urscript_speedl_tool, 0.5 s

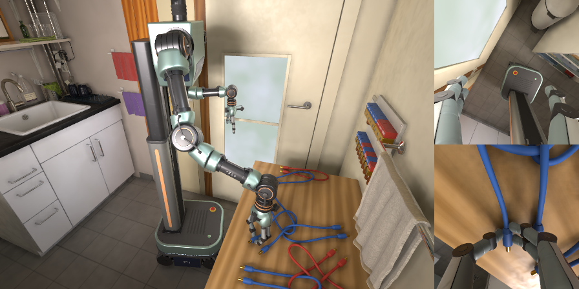R 136 725 536, -9 99 -6, 55 0 -83, 9, tips 0 -13 144, 12 11 146, -12 15 145. L 83 631 1309, 0 100 0, 16 0 -99, 126, tips 0 75 145, 12 -74 147, -12 -74 147. Base. Camera 1523, -1 51 86, 100 2 0

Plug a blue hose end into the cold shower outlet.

speedl(in_tool([0.043, -0.005, -0.109, 0.01, 0.02, 0.02]), a=5) # right
rq_move(255) # right
set_thumb([0.000, -0.019, 0.018]) # right
set_index([0.000, 0.016, 0.012]) # right
set_middle([0.000, 0.017, 0.011]) # right
speedl(in_tool([0.000, 0.000, 0.000, 0.00, 0.00, 0.00]), a=5) # left
rq_move(0) # left
set_thumb([0.000, 0.000, 0.000]) # left
set_index([0.000, 0.000, 0.000]) # left
set_middle([0.000, 0.000, 0.000]) # left
set_base([0.000, 0.000, 0.000])
